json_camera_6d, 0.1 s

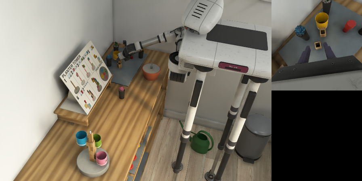R -114 -242 2228, -38 22 90, 83 -35 44, 46. Base. Camera 2164, 4 -75 -66
{"arm": {"position": [-0.114, -0.242, 2.228], "rotation": [-0.408, -0.911, 0.056, 0.831, -0.345, 0.436], "gripper": 0.046}, "base": [0.000, 0.000, 0.000]}

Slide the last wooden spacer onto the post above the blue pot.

{"arm": {"position": [-0.119, -0.245, 2.236], "rotation": [-0.407, -0.912, 0.046, 0.826, -0.346, 0.444], "gripper": 0.046}, "base": [0.000, 0.000, 0.000]}
